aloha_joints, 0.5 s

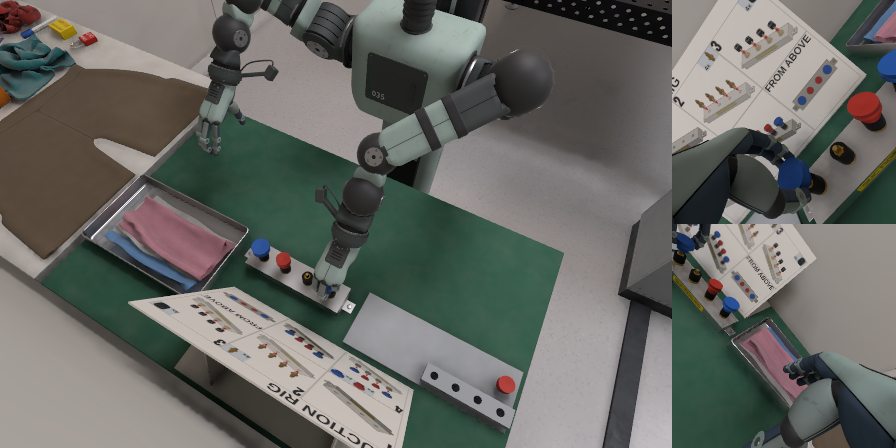R joints 156 56 56 130 72 -7 -21, 430 -247 176, -1 0 -100, 100 1 -1, 81, tips 12 -11 103, 18 88 105, 4 90 105, -11 90 102. L joints 135 11 41 98 43 -2 -5, 577 94 90, 1 0 -100, -100 -2 -1, 31, tips 13 -17 105, 20 -60 105, 5 -60 106, -9 -35 49. Torso joints 617. Base. Camera 832 267 802, -45 -27 -85, -51 86 -1
[2.358, 0.193, 0.722, 1.708, 0.749, -0.027, -0.084, 0.38, 0.013, -0.017, 0.105, 0.020, -0.060, 0.105, 0.005, -0.060, 0.106, -0.009, -0.035, 0.049, 2.727, 0.978, 0.972, 2.261, 1.263, -0.121, -0.363, 1.00, 0.012, -0.011, 0.103, 0.018, 0.088, 0.105, 0.004, 0.090, 0.105, -0.011, 0.090, 0.102, 0.617, 0.000, 0.000, 0.000]

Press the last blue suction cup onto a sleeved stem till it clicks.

[2.357, 0.198, 0.719, 1.707, 0.746, -0.027, -0.090, 0.19, 0.014, -0.034, 0.100, 0.019, -0.052, 0.103, 0.005, -0.051, 0.103, -0.009, -0.036, 0.047, 2.726, 0.978, 0.972, 2.261, 1.263, -0.121, -0.363, 1.00, 0.012, -0.011, 0.103, 0.018, 0.089, 0.104, 0.004, 0.089, 0.105, -0.011, 0.090, 0.102, 0.617, 0.000, 0.000, 0.000]
